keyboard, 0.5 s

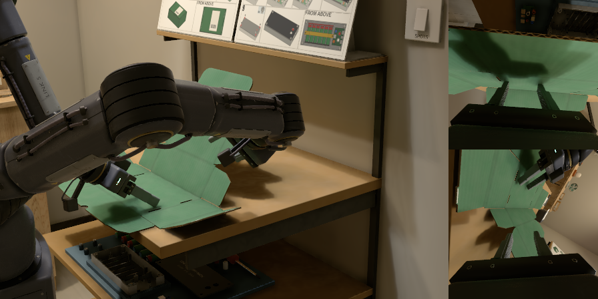R -11 369 1186, -44 46 77, -64 -76 9, 44. L -181 489 1243, 63 63 44, -57 0 82, 60. Base. Camera 1287, -1 30 95, 100 3 0

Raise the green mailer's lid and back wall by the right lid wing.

R> a40 r1 s5 k20 e5 z10
